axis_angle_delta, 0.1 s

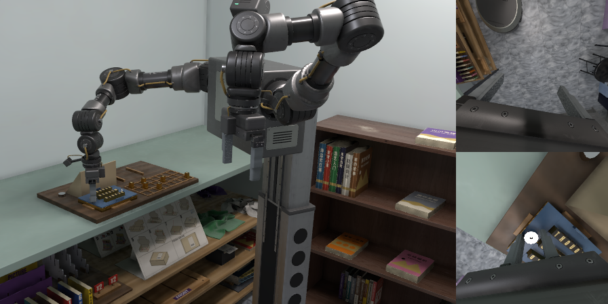R 519 -315 55, 0 0 -100, -22 -98 0, 33. L 383 504 420, 0 0 -100, 0 100 0, 110. Base. Camera 888 1362 762, -46 -84 -30, -88 47 4

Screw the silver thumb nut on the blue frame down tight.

right position: 0.0 0.1 0.0; rotation: 0.00 0.00 1.00 28.2
left position: 0.0 0.0 0.0
